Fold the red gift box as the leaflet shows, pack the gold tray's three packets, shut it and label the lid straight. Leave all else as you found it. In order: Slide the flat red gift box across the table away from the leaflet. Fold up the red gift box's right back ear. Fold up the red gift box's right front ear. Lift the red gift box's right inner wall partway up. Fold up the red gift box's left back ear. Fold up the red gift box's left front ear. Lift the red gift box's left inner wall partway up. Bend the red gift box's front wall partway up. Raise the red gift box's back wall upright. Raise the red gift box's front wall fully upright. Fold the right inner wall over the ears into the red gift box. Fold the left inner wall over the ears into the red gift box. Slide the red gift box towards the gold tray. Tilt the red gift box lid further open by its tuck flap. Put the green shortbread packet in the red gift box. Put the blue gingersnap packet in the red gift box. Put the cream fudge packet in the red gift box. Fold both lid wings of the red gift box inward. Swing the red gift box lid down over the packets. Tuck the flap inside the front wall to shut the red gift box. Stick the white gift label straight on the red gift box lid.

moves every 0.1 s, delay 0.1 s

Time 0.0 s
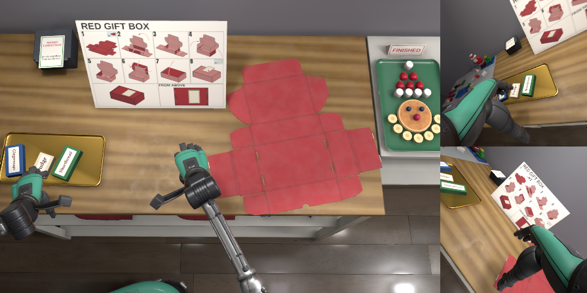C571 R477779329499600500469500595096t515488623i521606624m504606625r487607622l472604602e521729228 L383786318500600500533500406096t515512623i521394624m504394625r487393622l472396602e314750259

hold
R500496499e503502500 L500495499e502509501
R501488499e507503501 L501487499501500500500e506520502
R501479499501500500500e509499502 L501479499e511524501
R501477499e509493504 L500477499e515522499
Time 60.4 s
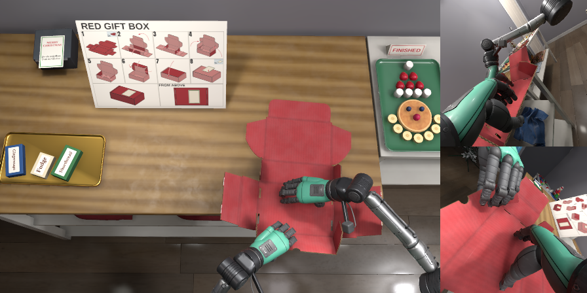C571 R560822317497600502401496512096t512489622i521605625m502606625r488607622l472603603e642789255 L543812286527594519423533445035t516480625i521430625m504430625r487429621l473427609e466815207

Rt500503501m505490502 L503494524491490512500
R501515501497497495500t501503501m505490502 L503497520494492508500t497491498
R501515505497495495500t500503501 L503499515497494503500t498492498
R502514508497494495500m505490502 L503500512499495501500
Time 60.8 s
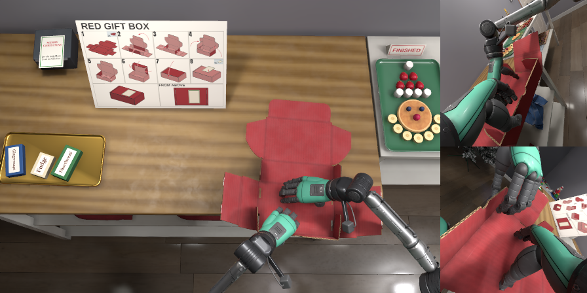C571 R560822317497600502401496512096t513489622i521605625m504606625r488607622l472603603e641789256 L544809294510599510428515432031t513476624i521430625m504430625r487429621l473427609e473813225

R502514508498494495500t499504501 L503499510t499494499
R502514506498495495500t498504501 L502494498499505501500t499495499
Rm502492503 L501486485499516501500
L499470483498525503500t499496499e498488524
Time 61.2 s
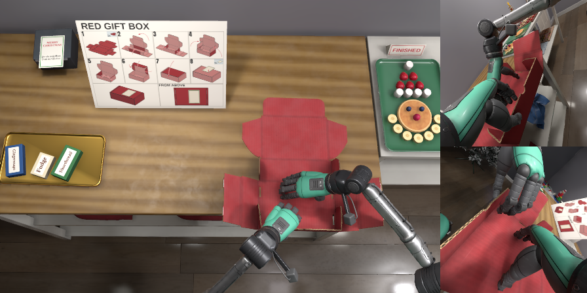C571 R560822321497600502400497506096t515488622i521605625m507605625r488607622l472603603e638788258 L545808296509599509429513431029t514473624i521430625m504430625r487429621l473427609e475813228

Re499498502 L498458489496528505500t499498500e505479541
Rm500492503 L498466496496520505500t500501500
L498485500498510503500t502505501
L499498500t502505501
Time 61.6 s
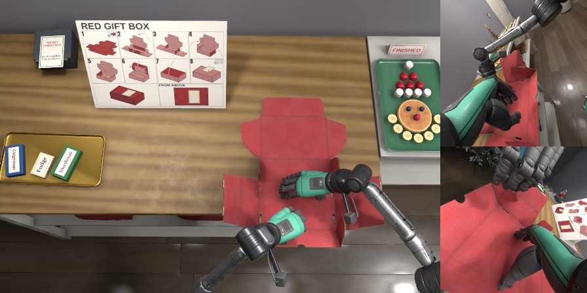C571 R560822321496600502400496505096t514488622i521605625m506606625r488607622l472603603e638787259 L545795291507600504410508456026t513471623i521430625m504430625r487429621l473427609e475807240

Rm499492502
hold
Rt498504500m499493502
hold
hold
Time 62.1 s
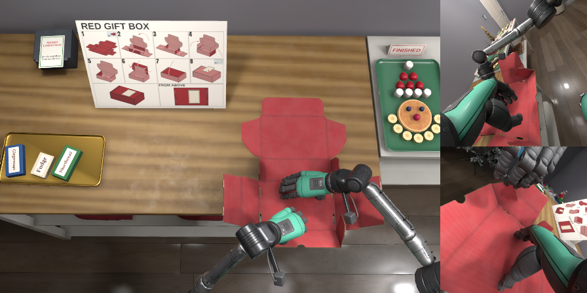C571 R560822321496600502400496505096t514488622i521605625m505605625r488607622l472603603e638787259 L545794290506600503409507458031t515476624i521430625m504430625r487429621l473427609e475806241

Rt499504501m499494503
hold
hold
Rt501503501 L498501506499501500500t500499500
R501512500t499504501m499494502 L490501527499506501500t500498500r500502500l500502500
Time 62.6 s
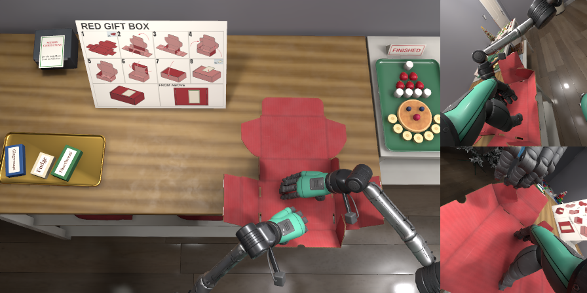C571 R560822321496600502400496504096t513489622i521605625m504606625r488607622l472603603e639787258 L545794290506600503409507458031t515476624i521430625m504430625r487429621l473427609e475806241

R500509500498500494500 L481501551499512502500t501492499i500503500m500502500
R500506501t501503501m499494502 L475500564499516503500t500498500i501500500m500501500
R500503501t499503501m499495502 L475501565499517503500t500502500i500501500m500501500
R501500499t499499501 L476501564500516503500
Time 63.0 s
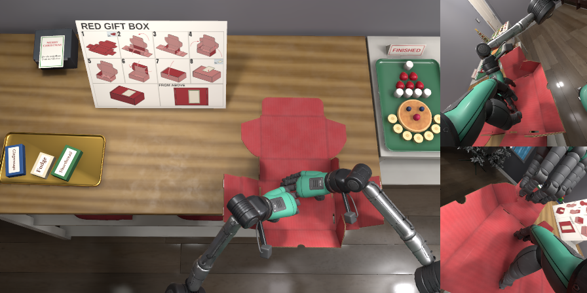C571 R560822321497600501400497504096t513491622i521605625m504605626r488607622l472603603e638787259 L539794306504600501404504472025t515471624i521431625m504431625r487431621l473429609e476799249

R501498496499501496500t500497500 L478502562500515503500
R502498490499503497500t499496500m500497501 L483508556500514503500
R504498483499506498500t501497500m500499500 L489515550500512502500
R504501481500506499500t502499500m500501499 L493520540501509501500e518464520
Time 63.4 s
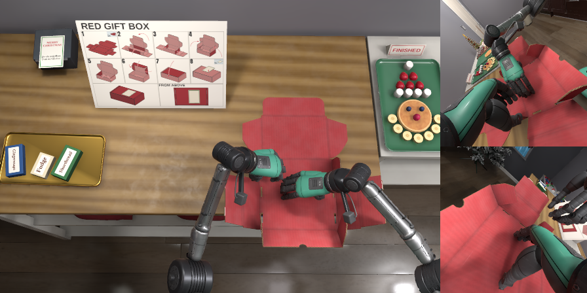C571 R560821320500600500400500506096t513489623i521605625m503602627r488607622l472603603e639787259 L530795331500600499400500494029t515475624i521431625m504431625r487431621l473429609e481783263

R503506486500505499500m500502499 L495523527e512476512
R501513491m501504499 L496526515502502501500
R501519496499501499500m501503499 L499527506501501500500
R501522497m502502500 L500522502t500495500i500504500m500505500r500505500l500505500
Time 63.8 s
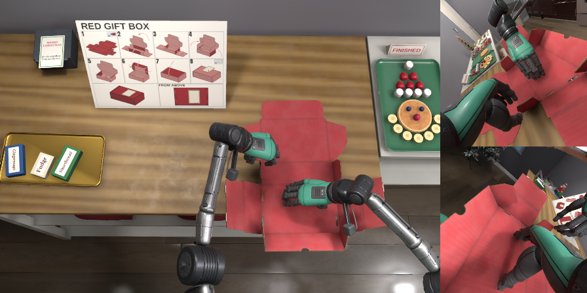C571 R561821314500600501401500513096t515488623i521605625m503605625r488607622l472603603e644788255 L528804343500600499400500502029t515475624i521431625m504431625r487431621l473429609e487772269

L500513501
R501519499t501500500 Li500504500m500505500r500505500l500505500
Lt500496500i500504500m500505500r500505500l500505500
Rm502500502 L499501503t500496500i500504500m500505500r500505500l500505500
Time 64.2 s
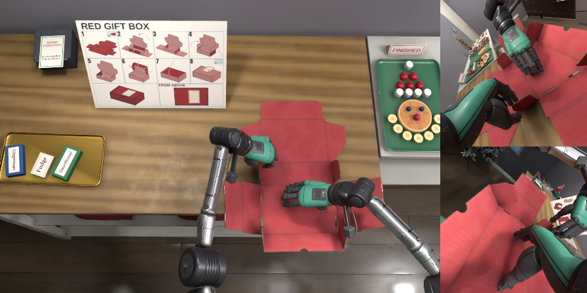C571 R561822314498600502401498514096t514487623i521605625m503607623r488607622l472603603e644789254 L528810343500600500400500503020t515470624i521435625m504436625r487436621l473434609e488774268

Rt502501500i500502499m502500503 Lt500496500i500504500m500505500r500505500l500505500
Lt500496500i500504500m500505500r500505500l500505500
Ri500503499m502500504 L500501502t500496500i500504500m500505500r500505500l500505500
Lt500496500i500505500m500505500r500505500l500505500
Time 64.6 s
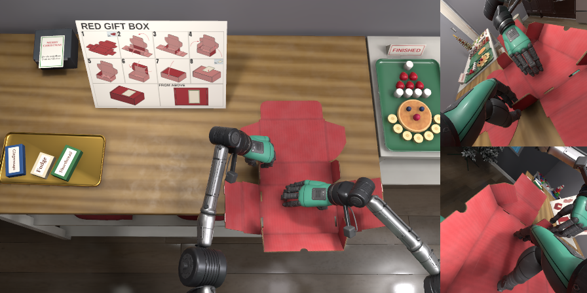C571 R561822314498600502401497514096t515487622i521604625m504606624r488607622l472603603e644789254 L528810343500600500400500503010t515466624i521440625m504442625r487442622l472440609e488774268

Lt500496500i500505500m500505500r500505500l500505500
Rt501502501i500501500 Lt500496500i500505500m500504500
Rt501502500i500499500 Lt499500500i500505500m500500499
Lt500493497i500503498m500502498r500503500l500503500
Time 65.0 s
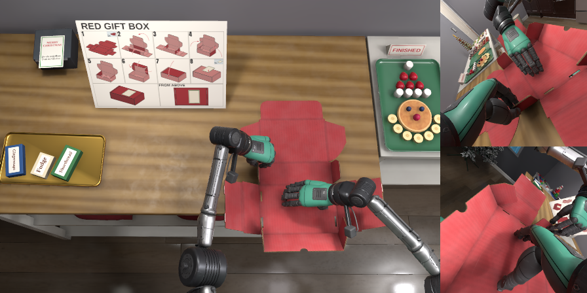C571 R561822314497600503401497514096t515487622i521607624m504607625r488607622l472603603e644789254 L528809343500600500400500503001t515463625i521446626m504447626r487448622l472447609e488774268

Rt502503500 Lt501484494i500506497m500504498
Rt502505501 Lt503477490i499508495m501506497
Rt502506502 Lt502480492i499510496m501507497
Rt502505502m501499502 L500500500504500500500
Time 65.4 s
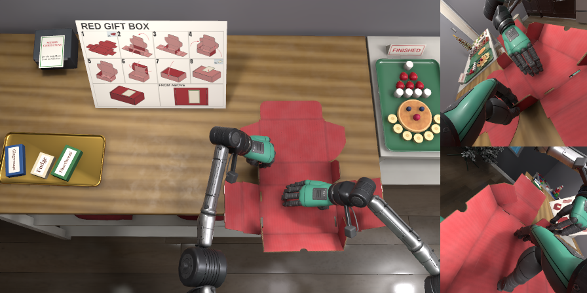C571 R561822314497600502401497514096t515488622i521606624m504608625r488607622l472603603e644789254 L528810343500600500400500503000t515460624i521446625m504447625r487451622l472449609e488774268

L500498496512500500500t502482493
Rm501498502 L501497491519500500500m500508496
Rt501504500m500498502 L501497487523500499500
L501498484527500499500
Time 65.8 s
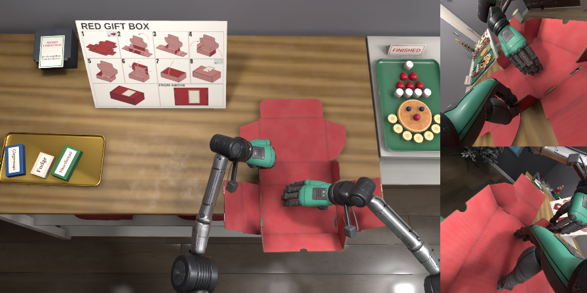C571 R561822314497600502401497514096t515488623i521606624m505608625r488607622l472603603e644789254 L528809342500599515400499502000t515459624i521446625m504447626r487451622l472450609e481782263

L500499482529501499500
Rm499496502 L501501481530501500500
Rm498495502 L501503480529501500500
Rt502502501m497493502 L501506478527501499500
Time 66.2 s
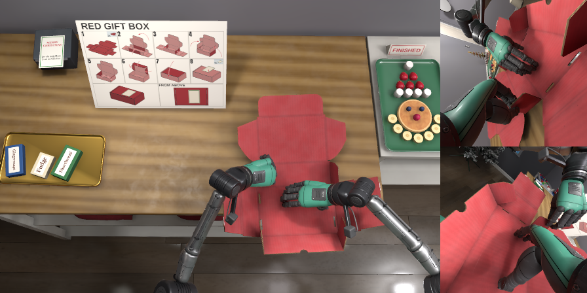C571 R561822314498600502401498513096t515490622i521606624m507610625r488607622l472603603e644789254 L528807336501585553400500502000t514459624i521446625m503447626r487451622l472450609e468797247

Rm497493503 L500510478517502500500
Rm496492503 L500514480503504503500
Rm496492503 L500518484488505505500
Rt503503501m496491503 L500522487476506506500t505482492m501507497
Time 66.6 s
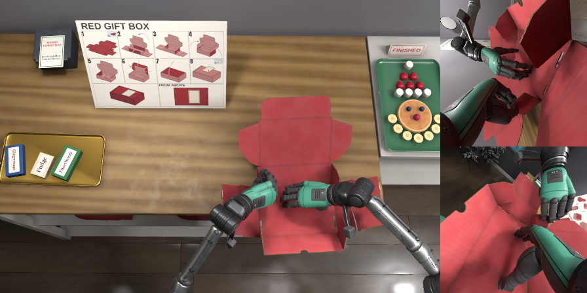C571 R561822314498600502401498512096t514489622i521606624m506609625r488607622l472603603e644789254 L528806328502568573400499504000t513459623i520446625m503447625r487451622l472450609e461803233

R503520502t504502501 L499527490469506506500
Rt505502501m497490503 L498532491468507506500
L497532495474506505500
Rt506502501m498489503 Lt505485494r501503499
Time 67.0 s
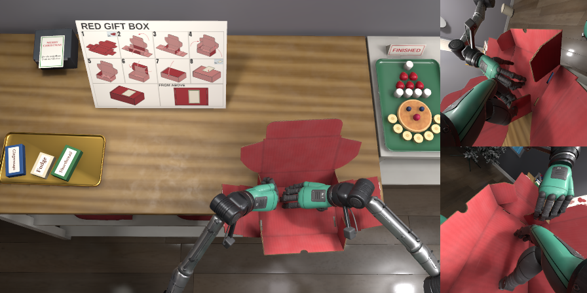C571 R561822313498600502401498512096t513490622i521606624m504609625r488607622l472603603e644789254 L529808320503587549401495514000t513456622i520443626m504447625r487451622l472450609e462798241

Rt507502501m500488503 L497521507
Rm501488503
Rt506501500m501487503 L497514507496499502500
Rm502487503
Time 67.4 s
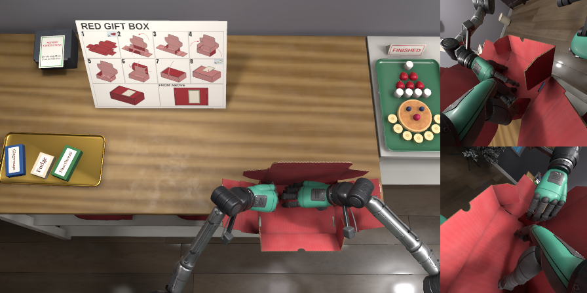C571 R561822314498600503401498513096t514490623i521606624m501609625r488607622l472603603e644789254 L529812319503592540402495518000t516456622i520442626m504447625r487451622l472450609e464797243

Rt507501500m502486503
Rm503485503
hold
Rm504484503
Rm504483503
Rm504483503
Rt507501500m504482503
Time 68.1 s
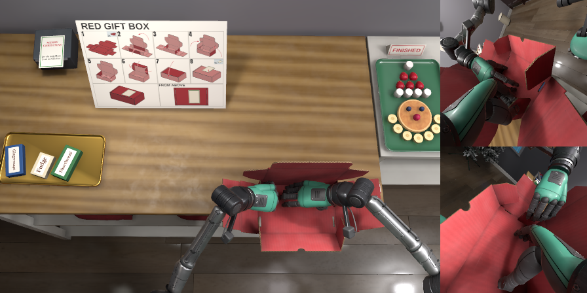C571 R561822314498600503401498513096t515490622i521606624m502609625r488607622l472603603e644789254 L529812319502592539402494518000t516456622i521442626m504447625r487451622l472450609e464797244

Rm504482503
Rm504481503
Rt506502501m504480503
Rm504480503
Rm504479503
Rm505479503
hold
Rm505478503
hold
Rm504478503
Rt503502500
